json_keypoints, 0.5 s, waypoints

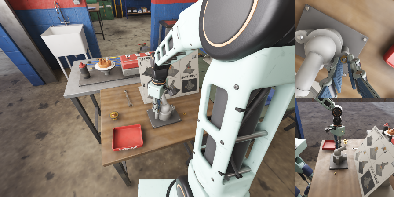R 427 76 958, 0 -1 -100, -85 52 0, 12. Base. Camera 1 134 1459, 71 -1 -71, -2 -100 0
{"arm": {"points": [427.3, 77.3, 1077.5, 440.9, 68.0, 957.5, 413.4, 84.9, 957.5]}, "base": [0.0, 0.0, 0.000]}

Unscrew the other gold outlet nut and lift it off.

{"arm": {"points": [419.9, 77.1, 1077.7, 427.7, 82.8, 957.6, 411.1, 70.8, 957.7]}, "base": [0.2, 0.0, 0.000]}
